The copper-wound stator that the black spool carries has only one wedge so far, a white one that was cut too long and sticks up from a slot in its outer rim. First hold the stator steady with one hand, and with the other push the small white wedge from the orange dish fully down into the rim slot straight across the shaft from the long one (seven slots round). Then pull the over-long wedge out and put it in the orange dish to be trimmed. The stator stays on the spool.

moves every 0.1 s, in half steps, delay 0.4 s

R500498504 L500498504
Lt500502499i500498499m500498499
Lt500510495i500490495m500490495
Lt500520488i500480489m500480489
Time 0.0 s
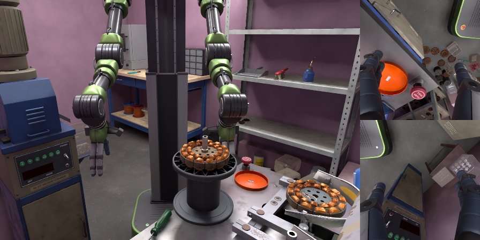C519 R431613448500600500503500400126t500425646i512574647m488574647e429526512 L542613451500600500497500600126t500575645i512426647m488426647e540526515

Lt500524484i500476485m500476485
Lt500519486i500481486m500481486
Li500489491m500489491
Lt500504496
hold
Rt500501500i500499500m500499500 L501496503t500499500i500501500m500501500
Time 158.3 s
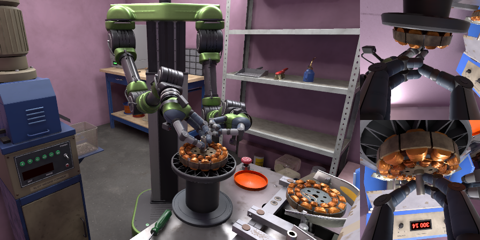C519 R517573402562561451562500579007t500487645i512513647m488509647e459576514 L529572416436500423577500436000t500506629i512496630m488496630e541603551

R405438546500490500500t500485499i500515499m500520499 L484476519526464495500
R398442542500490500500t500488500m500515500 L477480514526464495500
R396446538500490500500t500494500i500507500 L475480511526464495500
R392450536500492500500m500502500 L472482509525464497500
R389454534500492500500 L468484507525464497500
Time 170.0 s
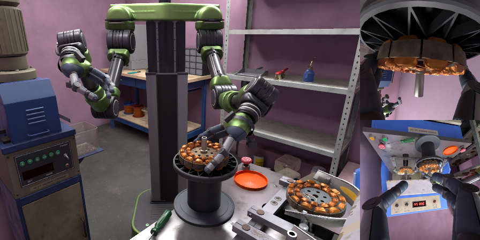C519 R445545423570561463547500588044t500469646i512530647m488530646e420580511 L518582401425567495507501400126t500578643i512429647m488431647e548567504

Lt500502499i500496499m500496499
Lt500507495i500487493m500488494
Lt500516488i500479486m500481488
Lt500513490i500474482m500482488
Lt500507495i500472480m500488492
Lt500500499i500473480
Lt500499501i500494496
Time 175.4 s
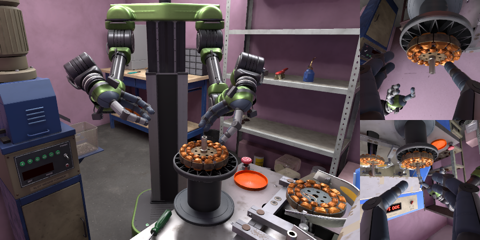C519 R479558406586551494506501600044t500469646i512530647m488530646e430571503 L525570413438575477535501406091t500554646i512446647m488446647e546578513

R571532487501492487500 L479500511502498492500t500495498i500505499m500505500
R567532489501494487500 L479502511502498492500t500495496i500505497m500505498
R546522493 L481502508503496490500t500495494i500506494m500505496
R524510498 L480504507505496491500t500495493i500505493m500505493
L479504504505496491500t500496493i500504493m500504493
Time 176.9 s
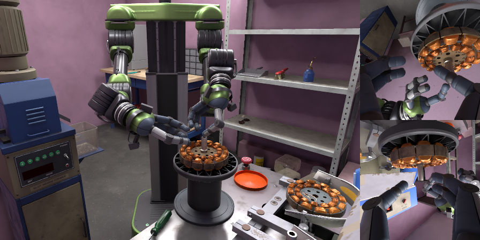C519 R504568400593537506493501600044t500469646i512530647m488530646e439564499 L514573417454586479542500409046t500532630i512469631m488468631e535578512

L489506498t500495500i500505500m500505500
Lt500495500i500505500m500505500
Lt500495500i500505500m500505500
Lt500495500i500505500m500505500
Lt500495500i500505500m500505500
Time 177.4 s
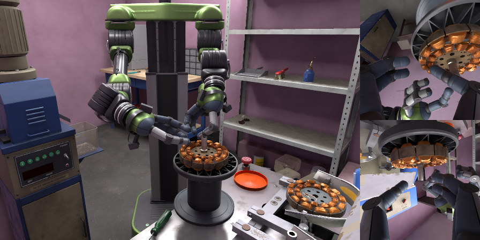C519 R503568400593537506493501600044t500469646i512530647m488530646e439564499 L511575416459589480544500410031t500524629i512476631m488476631e532578512

Lt500495500i500505500m500505500
Lt500495500i500505500m500505500
Lt500496500i500505500m500505500
Lt500498499i500501499m500501499
R499498506 Lt500494497i500504498m500504498
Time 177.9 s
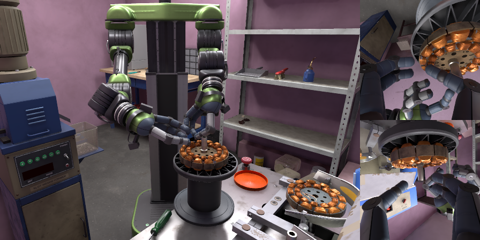C519 R503568400593537506493501600044t500469646i512530647m488530646e439564499 L511576416460590480545500411018t500518629i512483631m488483631e531577512

Lt500498499i500501499m500501499
Lt500496498i500503499m500503499
Lt500502502i500500501m500501501
Lt500500501
Lt500502502
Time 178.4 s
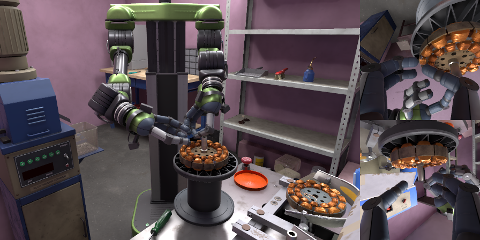C519 R503568400593537506493501600044t500469646i512530647m488530646e439564499 L511576416460590480545500411005t500511628i512489630m488489630e531577512

hold
L499502502501498498500
L499506502t500501500
L499510502
L501510503
L501510503
L501510503
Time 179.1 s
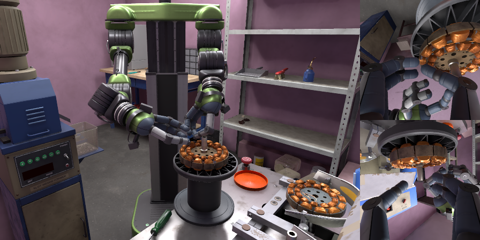C519 R503568400593537506493501600044t500469646i512530647m488530646e439564499 L511576416460590480545500411003t500510629i512490630m488491630e531577512

L501510503
L501512503
R499498502 Lt500501501
L499510502
Lt500502502
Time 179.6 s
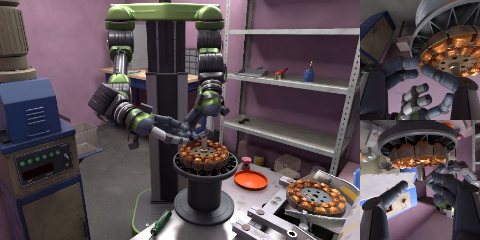C519 R503568400593537506493501600044t500469646i512530647m488530646e439564499 L511578416461590480545500411003t500510629i512490630m488491630e531578513

Lt500502503
hold
Lt500503504
Lt500499503i500504500m500504500
Lt500497502m500505500
Li500505500
Lt500499500i500501499m500501499
Lt500495497i500506497m500505497
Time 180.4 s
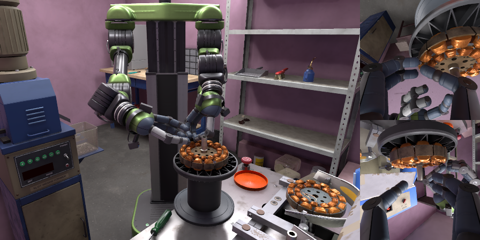C519 R503568400593537506493501600044t500469646i512530647m488530646e439564499 L511579415461590480545499411001t500509628i512490630m488491630e531579513

Lt500489492i500510494m500510494
Lt500487490i500512492m500512492
hold
Li500513492m500508494
hold
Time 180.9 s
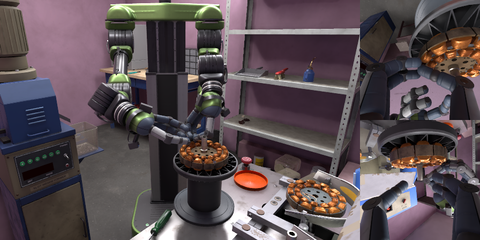C519 R503568400593537506493501600044t500469646i512530647m488530646e439564499 L511579415461590480545500411000t500505627i512494630m488495630e531579513

Lm500507495
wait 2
L497504505
L497500505
L497498505
L498496503
L498494503
L498492503
L498490503
L499490502t500490494i500511494m500509495
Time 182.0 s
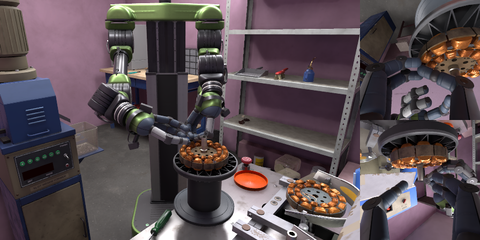C519 R503568400593537506493501600044t500469646i512530647m488530646e439564499 L511579415461590480545500411000t500504626i512493630m488499627e531579513

L500490500
L501492503
Lt500491494m500509495
Lt500496498i500505497m500505498
Lm500504498
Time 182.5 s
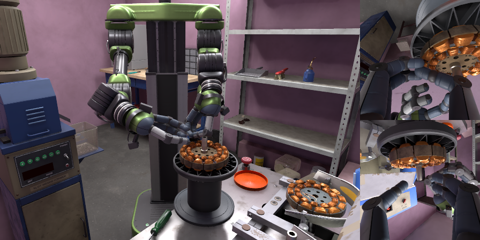C519 R503568400593537506493501600044t500469646i512530647m488530646e439564499 L510578416461590480545500411000t500500624i512498628m488499628e531578512

L499498502t500498500i500503499m500503499
Lt500501501i500501500m500501500
Lt500503502i500499500m500499501
Lt500504502i500499500m500497501
L501498503i500499500m500498501
Lt500502501
Li500500499
Lt500501500
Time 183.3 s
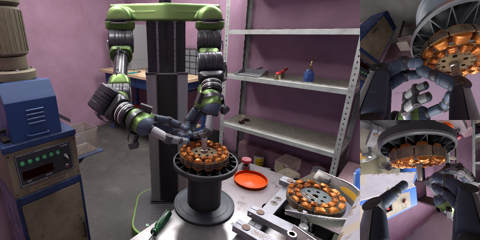C519 R503568400593537506493501600044t500469646i512530647m488530646e439564499 L511577415461590480545500411000t500503627i512496631m488497630e531578512

Li500501499
hold
L499498502500496500500
L499498502500488500500t500502501i500499500m500498500
L499498502499478502500t500506501i500496500m500495500
L498498503498472503500t500507502i500494500m500494500
L498498503496474502500
L498500503497482501500
hold
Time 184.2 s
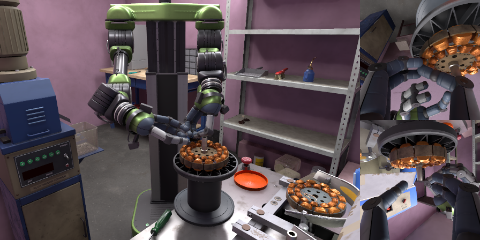C519 R503568400593537506493501600044t500469646i512530647m488530646e439564499 L511577415462590479549500413000t500505627i512496630m488495631e531578512

L499502502t500500501
L500504500
L499506502t500499500
L501506503
L501506503
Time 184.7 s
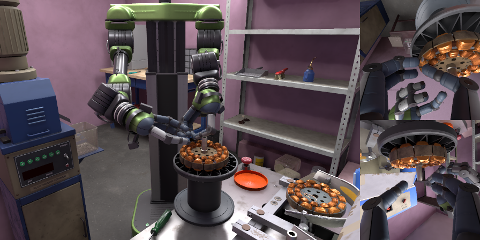C519 R503568400593537506493501600044t500469646i512530647m488530646e439564499 L510577415464589472560500420004t500511629i512490630m488490631e529579514

L501508503
L499508502
L499510502t500501501
hold
Lt500502502
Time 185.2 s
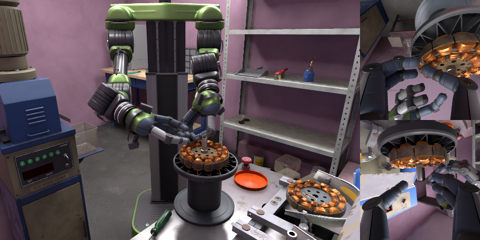C519 R503568400593537506493501600044t500469646i512530647m488530646e439564499 L510578415464589472561499420003t500510629i512490630m488490631e529580514

L498508503502500501500
hold
Lt500503503
Lt500501503i500501500m500502500
Lt500497502i500505500m500505500
Lm500505500
L497510501t500496501i500505500m500504500
Lt500498499i500502499m500502498
Lt500493496i500506497m500507496
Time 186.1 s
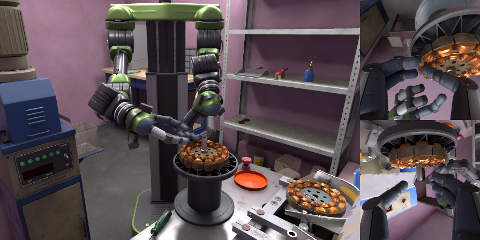C519 R503568400593537506493501600044t500469646i512530647m488530646e439564499 L511579415464589472561500421003t500510628i512490630m488490631e529580514

Lt500488491i500510493m500511493
Lt500486490i500512492m500512493
hold
Li500513492
hold
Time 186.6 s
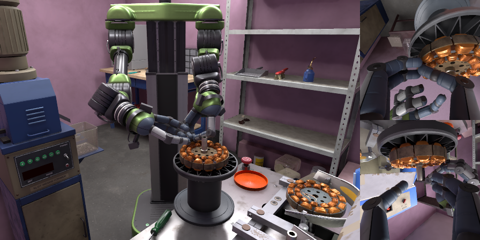C519 R503568400593537506493501600044t500469646i512530647m488530646e439564499 L511579415464589472561500421000t500505627i512495630m488496630e529580514

hold
L498506503
L498504503
L498502503
L498500503
hold
L498498503
L498496503
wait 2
L498494503
hold
L498492503
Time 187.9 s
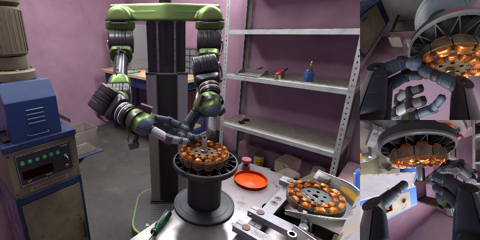C519 R503568400593537506493501600044t500469646i512530647m488530646e439564499 L511579415464589473561500420000t500505627i512494630m488500628e529580514

Li500514491
hold
L499496502
L499496502
Lt500489492i500511493m500506496
Lt500492496i500509495m500503498
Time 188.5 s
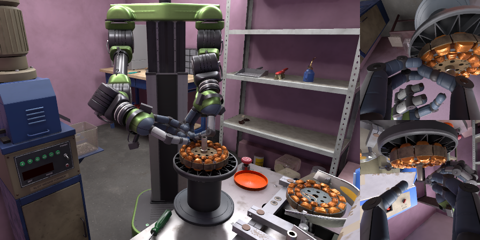C519 R503568400593537506493501600044t500469646i512530647m488530646e439564499 L511578415464589473561500420000t500505627i512494630m488500628e529579514

Lt500494497i500507496m500501499
hold
Lm500503498
hold
L501498503
L501496503
hold
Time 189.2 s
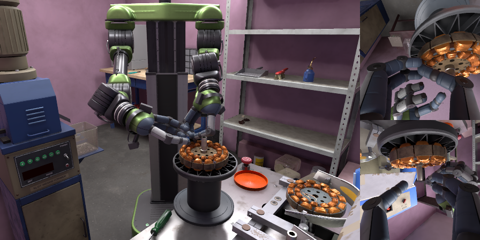C519 R503568400593537506493501600044t500469646i512530647m488530646e439564499 L511578415464589473561500420000t500505628i512494630m488499629e529579514

L501494503
hold
L500494504
L500494504
hold
L499496502
Lt500493496i500508496
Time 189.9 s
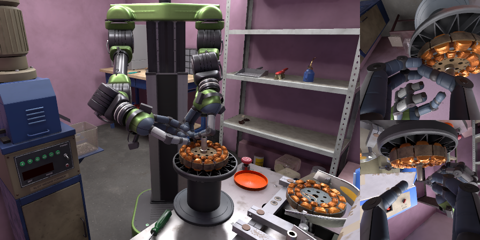C519 R503568400593537506493501600044t500469646i512530647m488530646e439564499 L511577415464589473561500420000t500505628i512494630m488498629e529579513

Lt500491495i500509495m500505497
Lt500494496i500507496m500503498
Lm500504498
Lt500493496
L501498503
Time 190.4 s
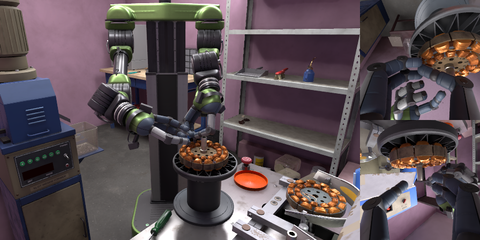C519 R503568400593537506493501600044t500469646i512530647m488530646e439564499 L511577415464589473561500420000t500505628i512495630m488498629e529579513

L501496503
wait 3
Lt500495497i500506497m500503498
Lt500498499i500502499m500501499
Lt500501500i500499500m500499500
Lt500502500i500498500m500498500
Lt500505500i500495500m500495500
Lt500507500i500494500m500492500
Lm500492501
Lt500504501
hold
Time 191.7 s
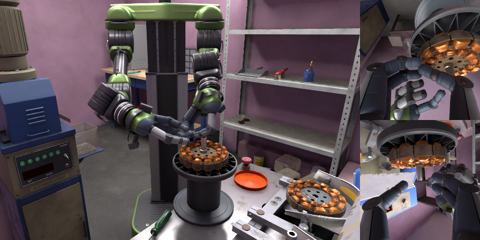C519 R503568400593537506493501600044t500469646i512530647m488530646e439564499 L511576415464589472561500420000t500506629i512493631m488497630e529578513

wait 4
L499496502
L501492503
L500488504
L500486504497498501500
L499486506492488505500
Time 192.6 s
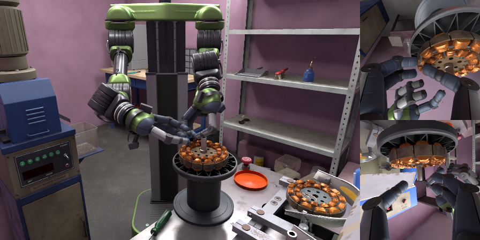C519 R503568400593537506493501600044t500469646i512530647m488530646e439564499 L511576415464589473561500420008t500513630i512488631m488488631e529578513

L498488508486476508500
L497492510480468509500
L497492510478464510500
L497494510477462512500
L497494510477462512500
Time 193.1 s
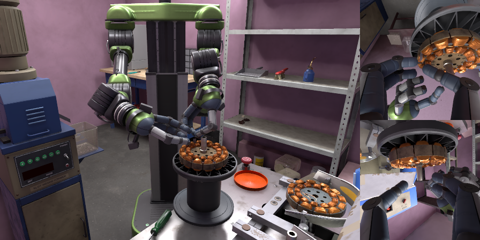C519 R503568400593537506493501600044t500469646i512530647m488530646e439564499 L511574415464588469563499423008t500513630i512488631m488488631e529578513

L498496508477462512500
L497498510477462512500
L497498510477462512500
L497498510477462512500
L497500510477464512500
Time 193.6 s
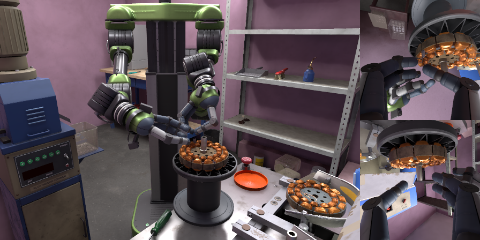C519 R503568400593537506493501600044t500469646i512530647m488530646e439564499 L510573416468578447582494443008t500513630i512488631m488488631e526585520

L498500508477464512500
L498502508477462512500
L498502508477462512500
L498504508477462512500
L498504508477462512500
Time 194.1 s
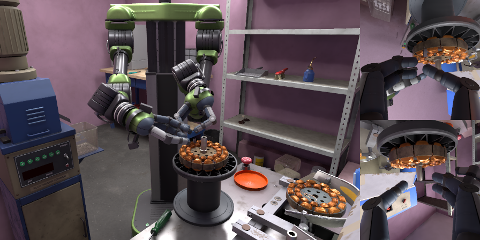C519 R503568400593537506493501600044t500469646i512530647m488530646e439564499 L510573417479565427594494468008t500513630i512488631m488488631e523590528

L499504506478462513500
L499504506478462513500
L500504504477462512500
L500504504477462512500
L498506503477462512500
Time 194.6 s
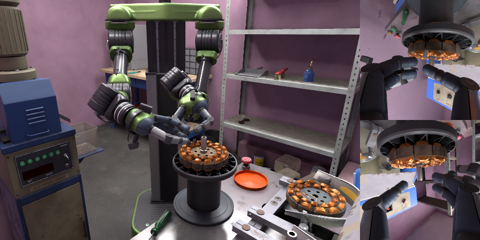C519 R503568400593537506493501600044t500469646i512530647m488530646e439564499 L510573418496551414600500495008t500513630i512488631m488488631e520593533

L499506502477462512500
L500506500477462512500
L502504501478464513500
L502502501483476509500
hold
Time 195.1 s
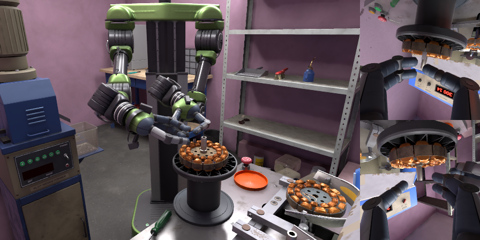C519 R503568400593537506493501600044t500469646i512530647m488530646e439564499 L510574418517537409597510522008t500513630i512488631m488488631e516593534

L501498503497496501500
hold
hold
hold
hold
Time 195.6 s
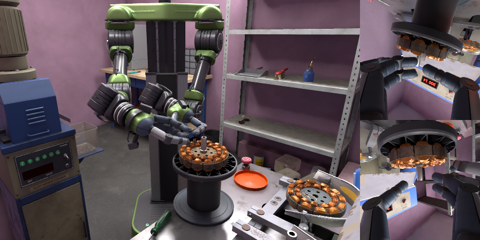C519 R503568400593537506493501600044t500469646i512530647m488530646e439564499 L510575418532527409591520538008t500513630i512488631m488488631e513591533

hold
L502500501
hold
hold
L502498501
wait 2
L503500499
L504502498
L505502496
L506502494
L506502494
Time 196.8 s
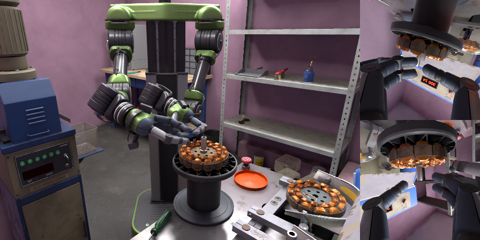C519 R503568400593537506493501600044t500469646i512530647m488530646e439564499 L511575418532527409590519538008t500513630i512488631m488488631e513591532

L504504493
L504504493
L503502495
L504500498
hold
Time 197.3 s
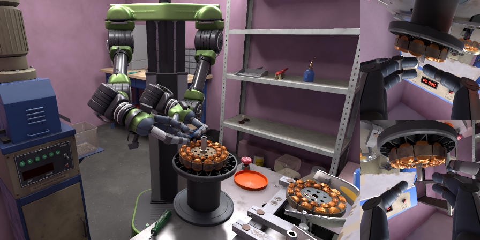C519 R503568400593537506493501600044t500469646i512530647m488530646e439564499 L511576416532527409590519538008t500513630i512488631m488488631e513590532

hold
hold
Lt500496500i500505500m500504500
Lt500495500m500505500
Lt500495500i500505500m500505500
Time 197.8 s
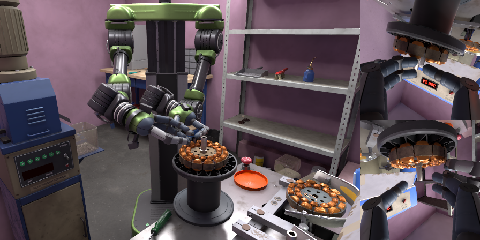C519 R503568400593537506493501600044t500469646i512530647m488530646e439564499 L512576415532527409590519538008t500513630i512488631m488488631e513590531

Lt500495500i500505500m500505500
L502500501t500498498i500501499m500501499
Lt500497497i500503498m500501498
Li500503497m500501498
Lt500494497i500506498m500503499
Li500507497m500503499
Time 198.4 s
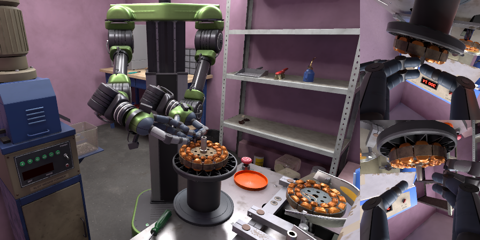C519 R503568400593537506493501600044t500469646i512530647m488530646e439564499 L512576415532527409590520538000t500508630i512492631m488493631e513590531

Lt500493496m500503499
Lt500493496
Lt500492495i500508496m500502499
hold
hold
L500498500
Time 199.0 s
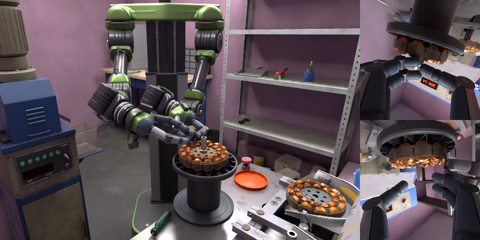C519 R503568400593537506493501600044t500469646i512530647m488530646e439564499 L512576415532527409590520538000t500508629i512491631m488497629e513590531

L500496500
hold
L500494500
L500492500
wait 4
Li500509495m500502499
L501496503
hold
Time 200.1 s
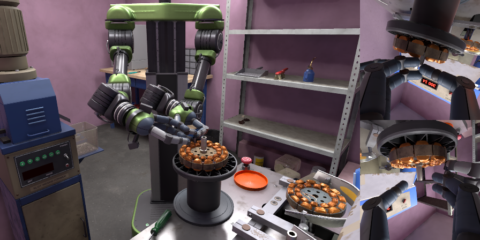C519 R503568400593537506493501600044t500469646i512530647m488530646e439564499 L512576415532527409590519538000t500508629i512491631m488497628e513590531

hold
hold
L499496502
hold
hold
L501496503
